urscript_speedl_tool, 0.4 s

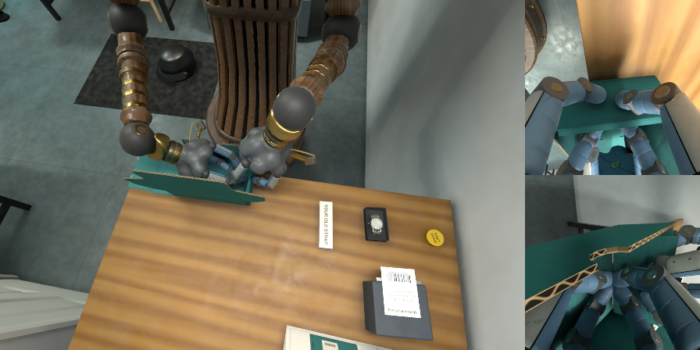R -99 706 292, 80 59 -12, 31 -57 -76, 1, tips 0 -11 176, 10 0 175, 0 10 175, -9 0 175. L -55 673 286, -36 93 -8, 55 14 -82, 25, tips 0 19 176, 27 2 175, -2 -26 175, -24 -2 175. Base. Camera 1531, -3 92 39, 100 4 0

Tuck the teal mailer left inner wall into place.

speedl(in_tool([0.007, 0.007, 0.015, 0.00, 0.00, 0.00]), a=5) # right
rq_move(255) # right
set_thumb([0.000, 0.000, 0.000]) # right
set_index([0.000, 0.000, 0.000]) # right
set_middle([0.000, 0.000, 0.000]) # right
set_ring([0.000, 0.000, 0.000]) # right
speedl(in_tool([-0.007, -0.001, -0.027, 0.27, -0.26, -0.01]), a=5) # left
rq_move(245) # left
set_thumb([0.000, 0.000, 0.000]) # left
set_index([0.000, 0.000, 0.000]) # left
set_middle([0.000, 0.000, 0.000]) # left
set_ring([0.000, 0.000, 0.000]) # left
set_base([0.000, 0.000, 0.000])
